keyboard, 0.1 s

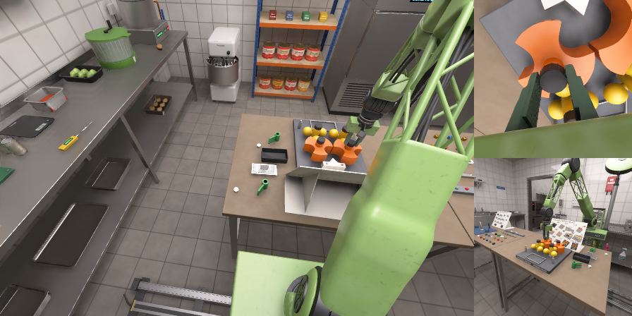R 533 661 637, 0 100 0, -96 0 27, 35. Base. Camera 772, 0 77 64, 100 0 0

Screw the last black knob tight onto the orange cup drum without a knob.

> z12
